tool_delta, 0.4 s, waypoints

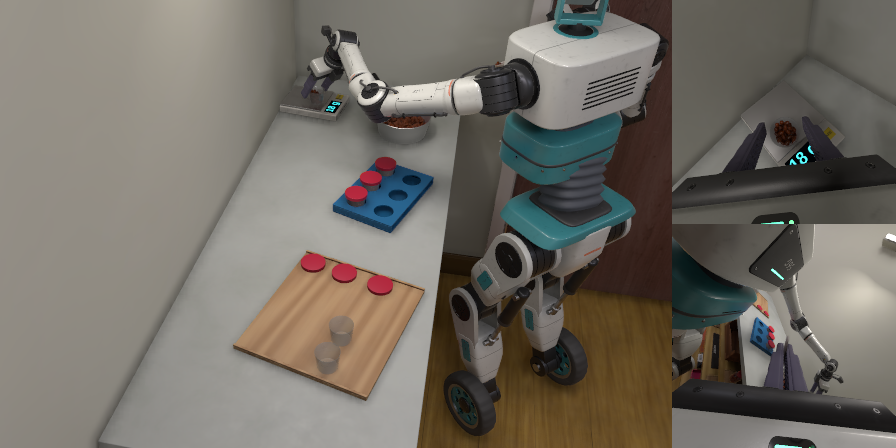R 545 800 1751, -79 19 -58, -53 -69 49, 3. L -57 1019 1924, -34 82 46, 80 0 60, 67. Base. Camera 1091, 1 63 78, 100 -1 0

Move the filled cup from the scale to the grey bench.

R500500500500500500497 L498500504500500500500 B500500500
